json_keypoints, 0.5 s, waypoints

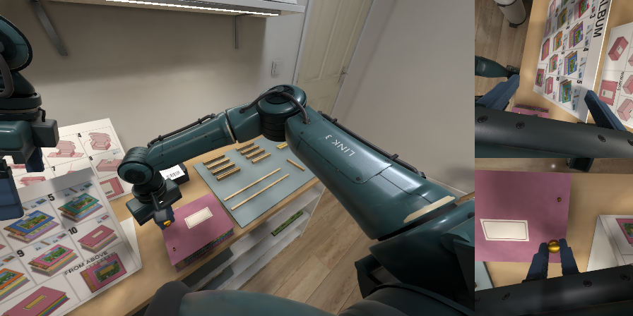R 414 76 92, 1 1 -100, -49 87 0, 19. L 399 238 317, -9 36 -93, 97 24 0, 108. Base. Camera 111 -30 509, 75 -27 -61, -34 -94 0
{"right": {"points": [413.8, 75.0, 212.2, 423.9, 58.9, 92.1, 405.0, 92.8, 92.2]}, "left": {"points": [410.2, 195.3, 428.1, 461.2, 253.7, 316.3, 336.9, 222.9, 316.9]}, "base": [0.0, 0.0, 0.000]}

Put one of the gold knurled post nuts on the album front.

{"right": {"points": [428.7, 84.7, 203.8, 437.2, 69.7, 83.8, 420.8, 99.4, 83.7]}, "left": {"points": [410.3, 195.3, 428.0, 461.3, 253.7, 316.2, 337.0, 222.9, 316.8]}}
